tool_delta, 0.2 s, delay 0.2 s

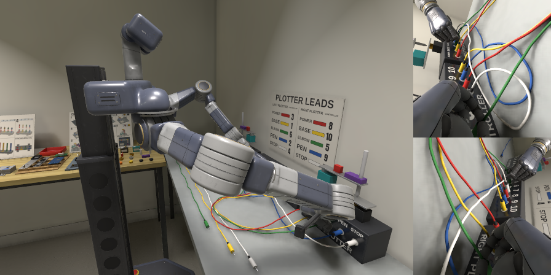R 351 445 554, 53 83 18, -30 -2 95, 0, tips 19 38 104, 19 51 106, 7 45 62, -10 42 56, -22 42 51. L 252 444 882, 50 86 12, -29 4 96, 0, tips 19 -38 105, 19 -53 108, 6 -45 63, -10 -42 56, -22 -42 51. Base. Camera 486, 0 27 96, 100 1 0

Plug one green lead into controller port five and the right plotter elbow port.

R485499508500499500500t502518490i504483488m500500500r500500501l501499501 L480507508499499499500t501481488i505519485m500500501r500500500l500500500 B499500500
